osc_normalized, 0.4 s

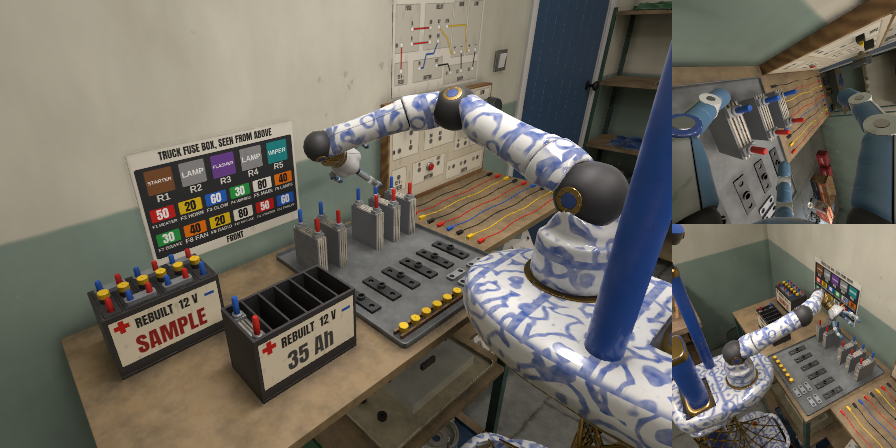R 690 -36 254, 30 -81 -51, -70 -55 46, 130, tips 0 -73 146, 63 37 146, -63 36 146. Base. Camera -193 747 666, 71 -55 -45, -63 -78 -4

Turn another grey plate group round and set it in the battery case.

[-0.056, -0.257, -0.159, 0.013, -0.053, -0.509, -0.82, 0.000, 0.000, 0.000, 0.000, 0.000, 0.000, 0.000, 0.000, 0.000, 0.000, 0.000, 0.000]
